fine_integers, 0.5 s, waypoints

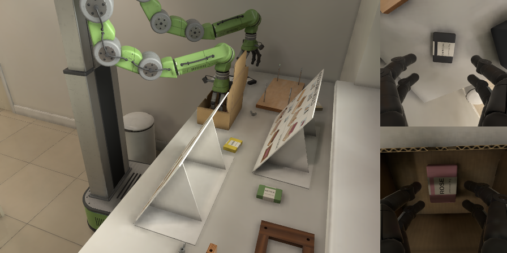R 507 19 43, 0 0 -100, 11 99 0, 66, tips 19 -42 146, 18 40 147, -18 40 147, -18 -42 147. L 575 444 96, 2 2 -100, -60 -80 -3, 86, tips 18 51 147, 18 -51 147, -18 -51 147, -18 51 147. Base. Camera 722 -1223 723, -24 81 -53, 96 28 0
50737,1947,4294,1799,31328,44,6622,1854,-4218,14618,1842,4004,14669,-1842,4012,14669,-1842,-4166,14696,57452,44434,9633,-29513,9935,-214,8574,1842,5075,14670,1842,-5099,14671,-1842,-5098,14671,-1842,5100,14670,0,0,0

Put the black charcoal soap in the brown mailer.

49822,-296,11880,332,30631,335,8664,1853,-5197,14670,1842,5112,14652,-1842,5084,14648,-1842,-5141,14685,58580,43961,8681,-29515,10725,-59,8563,1842,5093,14723,1842,-5134,14682,-1842,-5134,14682,-1842,5135,14682,-5,1,2
